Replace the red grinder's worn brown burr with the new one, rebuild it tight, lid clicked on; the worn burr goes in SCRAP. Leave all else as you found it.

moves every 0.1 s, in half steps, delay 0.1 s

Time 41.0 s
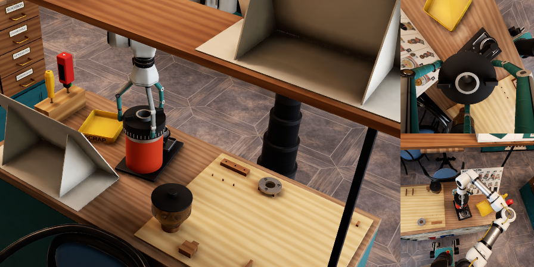C536 R469748601500600500599500487137t500425699i565538699m435538699e458683689

R504498500500498500500t500505500i497498500m503498500
R504498500500496500500t500507500i492495500m508495500
Rt500507500i495497500m505497500
R504496502500496500500t500504501i498499501m502499501
R504496502500496500500t500522501i476485501m525486501
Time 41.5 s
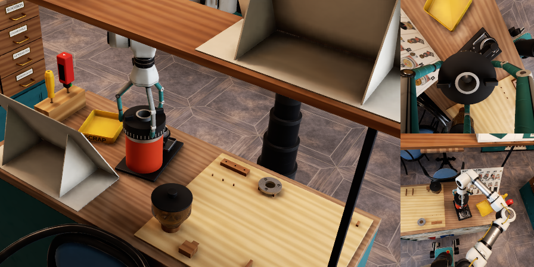C536 R470748601500600500599500489130t500429699i562536699m438536699e458683689

R504496502500490500500t500540499i452471496m549473496
R504498500500472500500t500554494i436462487m565463487
R504498500499448502500
R504496500499412502500t500551494i438462487
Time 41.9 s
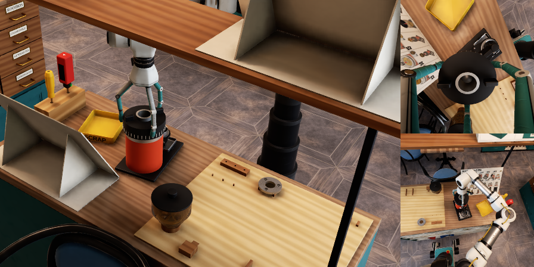C536 R469748601500600500600500493126t500431699i560536700m439535700e458683689

R506496500499382502500t500549495i441463489m560465489
R506496500500360500500t500547495i443465490m558466490e500494506
R506496500500350500500t500546496i444466491m557467491
R506496502500346500500t500544497i446466492m556468492
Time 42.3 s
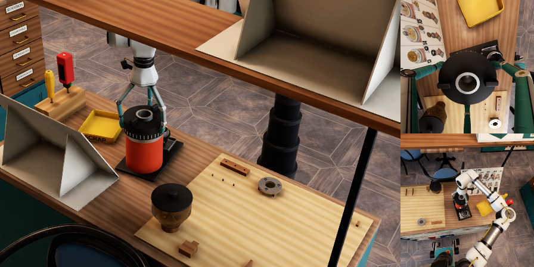C536 R469748601500600500589500545126t500432699i560536700m439535700e458683689

R506496502499346502500t500543497i447467492m554469492
R506496502499346502500t500542497i448468493m553469493
R506496502499346502500
R505496504500346500500
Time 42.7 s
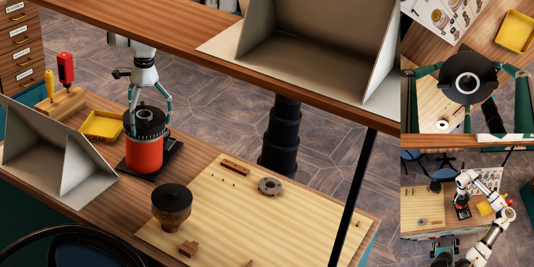C536 R469748601500600500519500598126t500432699i560536700m439536700e458682688

R503496503500346500500
R503496503500346500500i449468493e498494510
R503496503500346500500
R503496503500346500500m552469493
